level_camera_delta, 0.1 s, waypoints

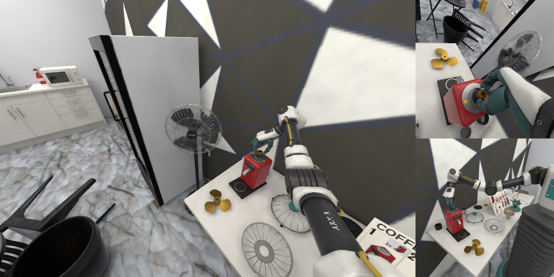R 281 473 571, -1 100 0, -95 -1 30, 29, tips 15 25 124, 24 69 125, 7 69 125, -10 40 66, -21 39 59. Base. Camera 725, 0 57 82, 100 0 0

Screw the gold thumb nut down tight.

R501500499500499499501t500500500i500501500m500500500r500500499l500500500 B500500500
